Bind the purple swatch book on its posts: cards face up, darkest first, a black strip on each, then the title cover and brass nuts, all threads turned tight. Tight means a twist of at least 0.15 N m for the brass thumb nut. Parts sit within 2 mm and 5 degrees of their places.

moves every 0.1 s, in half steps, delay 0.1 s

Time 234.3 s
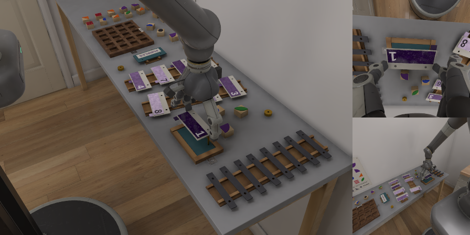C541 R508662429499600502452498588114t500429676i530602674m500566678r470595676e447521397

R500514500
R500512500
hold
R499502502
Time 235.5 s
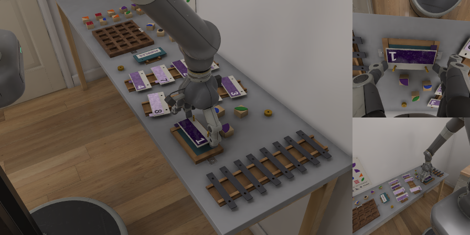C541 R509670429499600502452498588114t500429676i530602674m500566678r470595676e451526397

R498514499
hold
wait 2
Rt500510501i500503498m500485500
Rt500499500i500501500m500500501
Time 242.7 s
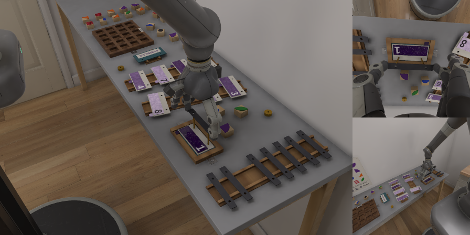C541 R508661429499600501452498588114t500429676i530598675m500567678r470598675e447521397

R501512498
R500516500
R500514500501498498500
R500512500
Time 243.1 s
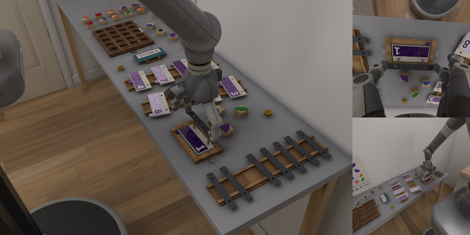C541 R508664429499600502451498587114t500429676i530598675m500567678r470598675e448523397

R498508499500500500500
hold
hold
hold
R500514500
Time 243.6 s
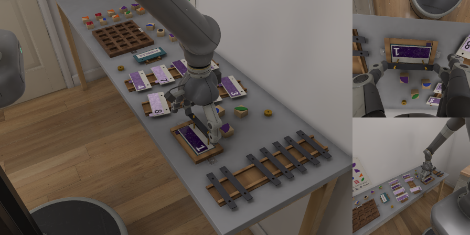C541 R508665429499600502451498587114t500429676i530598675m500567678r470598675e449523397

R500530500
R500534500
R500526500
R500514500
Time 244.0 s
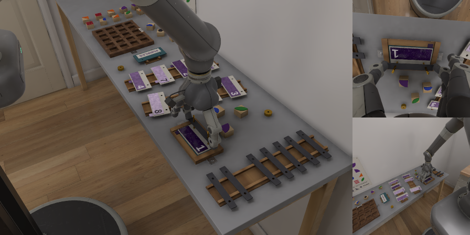C541 R508670429499600502451498587114t500429676i530598675m500567678r470598675e452527398

hold
hold
Rt500511501i500500499m500484501
Rt500504501i500500499m500495501
Rt500499500i500501500m500501500
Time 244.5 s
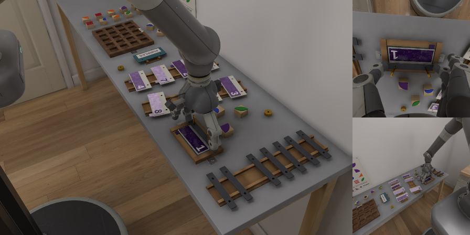C541 R508672429499600501451498587115t500429676i530598675m500567678r470598675e452527398

Rt500498500i500501500m500502500
Rt500497501m500503500
Rt500496501m500504500
Rt500491501i500512493m500509500r500513492
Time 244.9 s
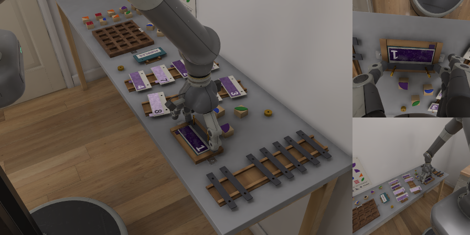C541 R508672429499600501451498587121t500426676i530599675m500570678r470598675e452527398

Rt500493500i500519488m500507500r500519488
R500496500t500496500i500519487r500519487
R500474500t500499499i500514489r500513490
R501450503t500501499i500509492r500509492
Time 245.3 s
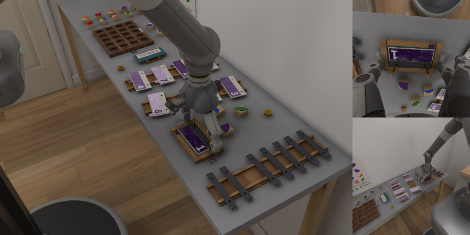C541 R508669429499600502451498587135t500419676i530618662m500577679r470618663e451526398

R499426511r500506495
R496418528500502500500t500501500i500503497r500504497
R494444563r500502498
R491478594500502500500i500501499
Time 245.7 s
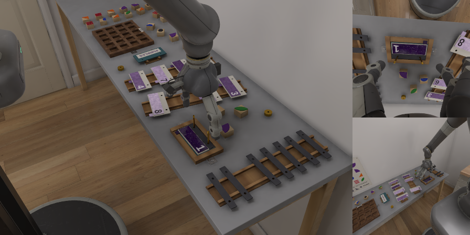C541 R508655433500600502452499588134t500420676i530624658m500577679r470625657e445517401

R491498610500502500500
R490502611500502500500r500505496
R489502609501502498500r500505496e517512556
R489502609501502498500
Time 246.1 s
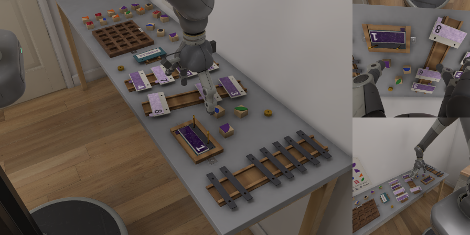C541 R506654457500600502453499589134t500420676i530624657m500577679r470621660e449518414

R489502609
R489502609503502499500
R489502609503504499500
R489502609
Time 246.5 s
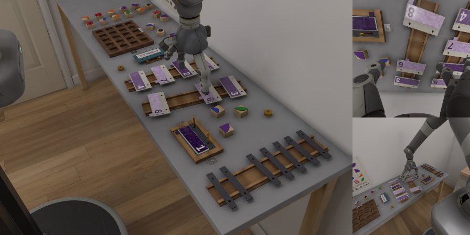C541 R504655481501600502455498589134t500420676i530624657m500577679r470625657e451521428

R489502609501502498500
R489504609
R490506607501502498500
R490514602501502498500
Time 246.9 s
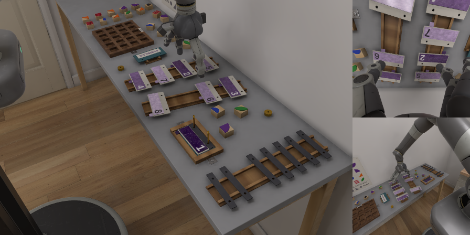C541 R502655506501600502457498590134t500420676i530624657m500577679r470625657e452527444

R491534589501502498500
R493550569501502498500
R497550537
R499540511
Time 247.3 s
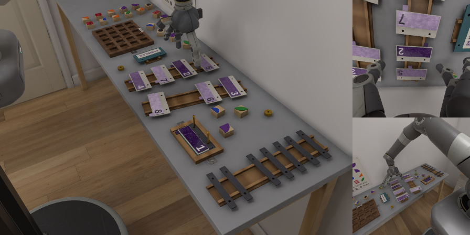C541 R501664524502600502459499591134t500420676i530624657m500577679r470625657e454538456

R501522498
hold
hold
hold
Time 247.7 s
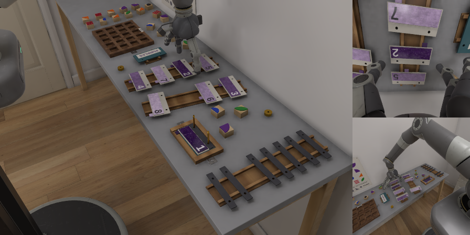C541 R501668524502600503458499591134t500420676i530624657m500577679r470625657e454539457

hold
R499516502m500501500
R499532502t500504501i500499501m500495501r500499501
R499534502t500502500i500501500m500499500r500499500
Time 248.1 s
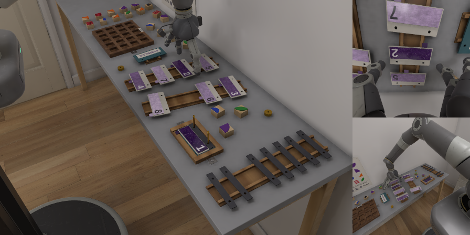C541 R501671524502600503458499591133t500420676i530624657m500577679r470625657e455542458

R500526500t500504501i500499501m500494501r500499501e508520498
R503514499t500508501i500494505m500488501r500495504
Rt500501500i500499500m500499500r500501500
Rt500498499i500502498m500505499r500501499
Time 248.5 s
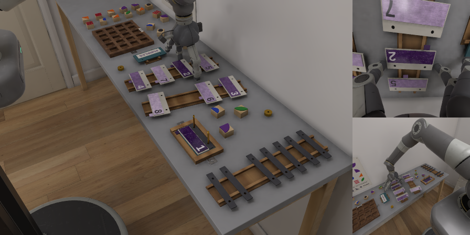C541 R501675524502600503458499591119t500426677i530621660m500568680r470621660e456545458

Ri500504497
Rt500502499m500499499
Rt500506499m500490499r500501499
Rt500507500
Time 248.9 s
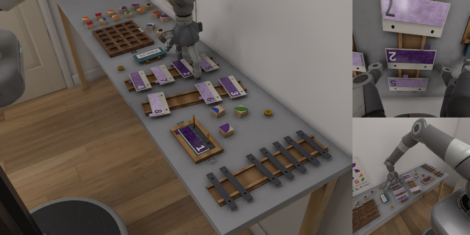C541 R501675524502600503458499591121t500426676i530625657m500571678r470624657e456545458

Rm500496500
Rt500502501i500499501m500496501
Rt500509502i500496504m500484502r500495505
Rt500516502i500493506m500473500r500493506
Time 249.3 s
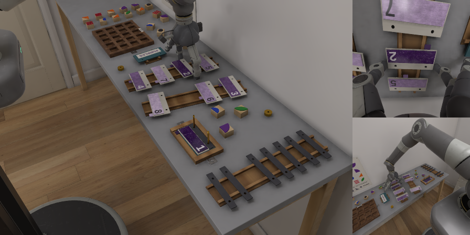C541 R501675524502600503458499591116t500427676i530624658m500567678r470624658e456545458

Rt500519502i500491507m500471500r500493506
R498498499t500521501i500490507m500470499r500492506
R500484500t500522501i500493505r500492506
R501466498r500492506
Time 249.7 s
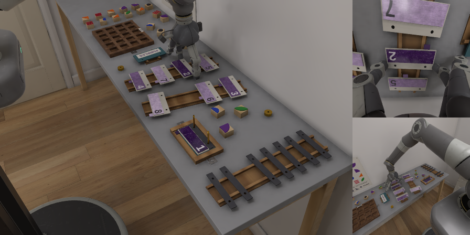C541 R501673524502600503458499591113t500428676i530608670m500565679r470614665e456544457

R501440494500498500500t500520501i500501499m500471499r500492505
R501424482t500518501m500473499r500492505
R503428454499498502500i500503498m500474500r500493504
R507446423t500517501m500475500r500493504
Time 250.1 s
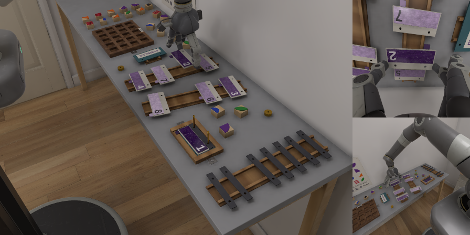C541 R501659519503600503457499590113t500428676i530604673m500565679r470605671e453533451

R510472402499498502500t500516501i500504497m500476500r500494503
R510492393r500495502
R510500393499498502500m500477500r500496502
R512502394499498502500r500496502
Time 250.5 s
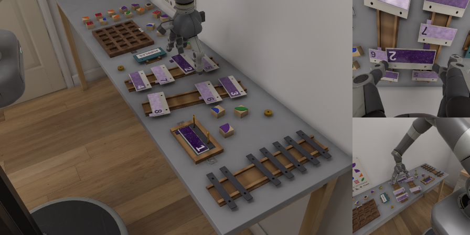C541 R503655497502600503456499590114t500428676i530602674m500566678r470598675e452524437

R510502393499498502500t500519501m500473499r500496502
R510502393499498502500t500520501m500470499r500497501
R510502393498498503500e497490432
R512502394499498502500e496492431
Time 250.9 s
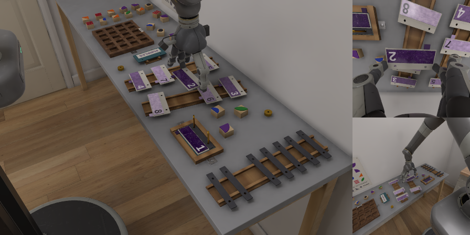C541 R505656473501600502454498589114t500428676i530602674m500565678r470594676e451520422

R512502394499496502500
R509500395
R509502395
R511502396499498502500
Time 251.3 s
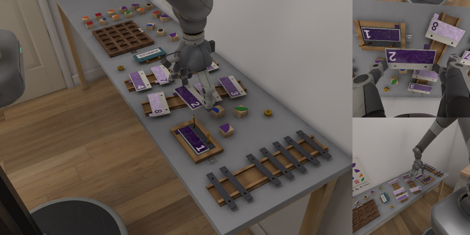C541 R507657447500600502452498588114t500428676i530602674m500565678r470594676e448518408

R510506402
R508510413497498501500
R507516439
R505520466
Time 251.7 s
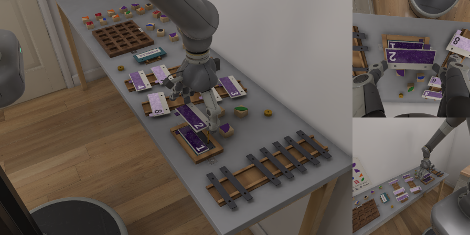C541 R508658431499600501451498587114t500428676i530602674m500565678r470594676e447519398

R502516485
hold
hold
hold
